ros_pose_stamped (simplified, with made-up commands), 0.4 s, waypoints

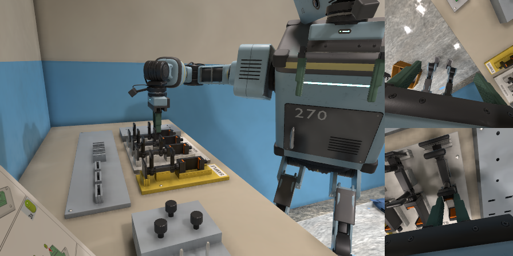R 276 -547 58, 1 0 -100, -64 -77 0, 22. L 432 -4 250, 0 0 -100, 0 -100 0, 110. Base. Camera 969 -13 300, -84 -47 -27, -49 87 2
right_pose: {position: {x: 0.2759, y: -0.5469, z: 0.0576}, orientation: {x: -0.940, y: 0.341, z: -0.003, w: 0.000}}
right_gripper: {position: 0.0219}
left_pose: {position: {x: 0.4322, y: -0.0041, z: 0.2496}, orientation: {x: -1.000, y: 0.000, z: 0.000, w: 0.000}}
left_gripper: {position: 0.1100}
base: {forward: 0.0000, left: 0.0000, turn_left: 0.000}

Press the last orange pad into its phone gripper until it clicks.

right_pose: {position: {x: 0.2759, y: -0.5469, z: 0.0608}, orientation: {x: -0.940, y: 0.341, z: -0.004, w: 0.000}}
right_gripper: {position: 0.0000}
left_pose: {position: {x: 0.4322, y: -0.0040, z: 0.2496}, orientation: {x: -1.000, y: 0.000, z: 0.000, w: 0.000}}
